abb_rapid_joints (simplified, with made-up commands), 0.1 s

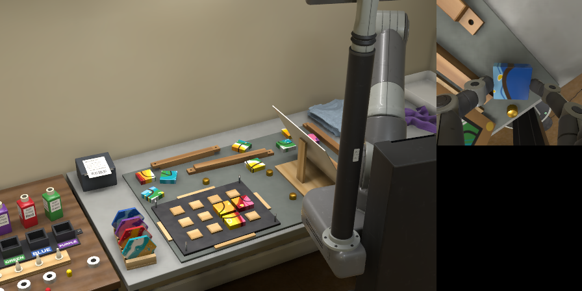R joints 24 46 -3 103 -5 35 88, 546 -241 65, 1 0 -100, -59 -81 0, 52, tips 0 -35 177, 30 125 157, 0 40 179, -30 125 157. Torso joints 836. Base. Camera -1204 769 1363, 82 -22 -52, -27 -96 -1
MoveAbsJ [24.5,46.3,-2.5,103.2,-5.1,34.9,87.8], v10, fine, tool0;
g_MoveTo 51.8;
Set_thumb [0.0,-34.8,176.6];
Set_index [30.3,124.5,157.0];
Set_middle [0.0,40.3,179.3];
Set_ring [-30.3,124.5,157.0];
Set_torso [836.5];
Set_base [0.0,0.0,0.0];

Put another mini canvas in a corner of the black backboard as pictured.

MoveAbsJ [22.5,40.6,-2.4,105.5,-7.1,39.1,89.3], v300, fine, tool0;
g_MoveTo 37.3;
Set_thumb [0.0,-29.9,176.1];
Set_index [30.3,124.5,157.1];
Set_middle [0.0,33.8,178.4];
Set_ring [-30.3,124.5,157.1];
Set_torso [835.5];
